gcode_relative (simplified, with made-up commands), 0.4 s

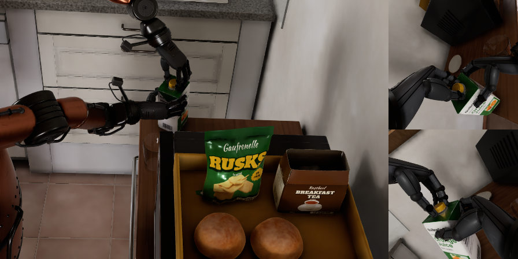R 553 352 1024, 55 84 -6, 84 -54 4, 59, tips 16 3 105, 17 74 105, 3 74 105, -9 74 102. L 553 357 1063, 7 7 -99, -79 61 -1, 20, tips 12 -23 107, 20 -56 107, 3 -55 108, -11 -51 102. Camera 463 -847 2019, 10 73 -68, 99 -5 9

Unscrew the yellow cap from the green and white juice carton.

T1 G91 G1 X0.0 Y0.0 Z0.0 A0.0 B0.0 C0.0 S43.5
T2 G91 G1 X0.0 Y0.0 Z0.0 A0.0 B0.0 C0.0 S3.2
T2 M100 (thumb) 3.1 -14.1 -7.3
T2 M100 (index) 1.0 0.7 0.7
